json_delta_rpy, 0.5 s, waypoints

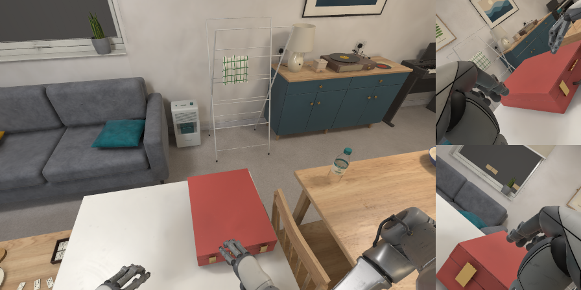R 374 -121 148, 52 16 -84, 80 25 54, 104, tips 9 -10 133, 25 110 136, 7 112 136, -12 113 131. L 339 161 203, 32 -27 -91, -69 59 -42, 104, tips 9 10 133, 25 -113 135, 7 -113 136, -12 -113 132. Base. Head -13 40. Camera 135 -19 851, 75 -17 -64, -23 -97 0

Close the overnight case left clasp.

{"right": {"position": {"x": -22.2, "y": -70.0, "z": 51.9}, "rotation": {"roll": -2.9, "pitch": 8.1, "yaw": 5.1}, "thumb": {"thumb_x": -0.1, "thumb_y": -0.1, "thumb_z": 0.1}, "index": {"index_x": 0.1, "index_y": 2.8, "index_z": -1.0}, "middle": {"middle_x": 0.0, "middle_y": 0.1, "middle_z": 0.1}, "ring": {"ring_x": -0.1, "ring_y": 0.0, "ring_z": 0.0}}, "left": {"position": {"x": 0.1, "y": -0.2, "z": 0.1}, "grip": 0.99, "thumb": {"thumb_x": 0.4, "thumb_y": -0.7, "thumb_z": -0.4}, "index": {"index_x": -0.1, "index_y": 0.0, "index_z": 0.4}, "middle": {"middle_x": 0.1, "middle_y": 0.2, "middle_z": 0.0}, "ring": {"ring_x": 0.1, "ring_y": 0.2, "ring_z": 0.0}}, "base": {"forward": 0.1, "left": 0.0, "turn_left": 0.0}}
